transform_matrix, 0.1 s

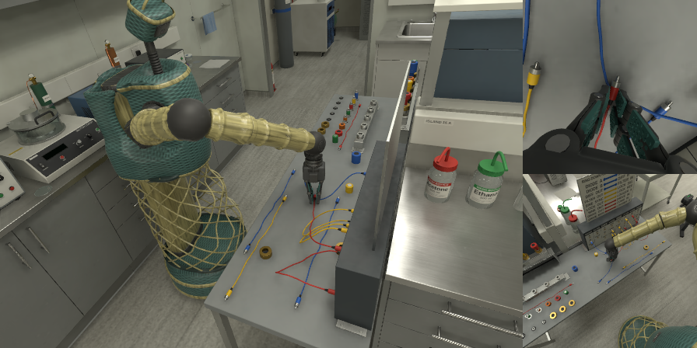R 744 -219 24, 2 -14 -99, 99 10 0, 13. Camera 915 -1163 875, -30 74 -60, 95 28 -12
matrix: -0.103 0.995 0.019 0.744 0.984 0.104 -0.142 -0.219 -0.143 0.004 -0.990 0.024; gripper: 0.013

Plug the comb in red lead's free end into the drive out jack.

matrix: -0.102 0.995 0.021 0.745 0.985 0.104 -0.140 -0.220 -0.141 0.007 -0.990 0.023; gripper: 0.000
